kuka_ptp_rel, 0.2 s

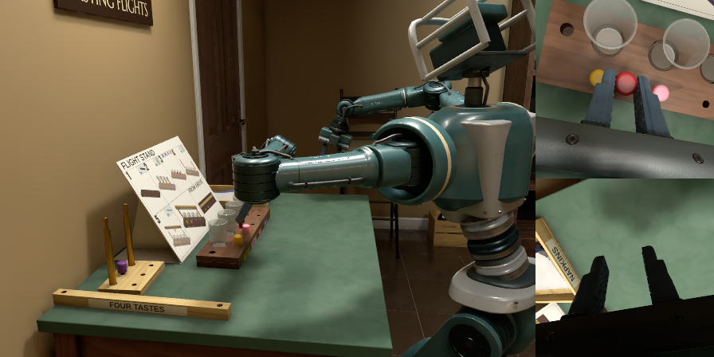R joints 111 27 -119 69 -65 62 -90, 623 -160 138, 24 18 -95, -78 -54 -30, 35. L joints 89 70 -90 124 58 -91 94, 452 351 104, 40 33 -85, 65 -76 1, 20. Torso joints 363. Base. Camera -461 1009 488, 75 -62 -25, -64 -77 -3

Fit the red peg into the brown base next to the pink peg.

L: PTP_REL {A1 -0.58, A2 -7.28, A3 0.50, A4 -4.20, A5 -0.12, A6 -1.72, A7 2.13}
L: GRIP(0.3)
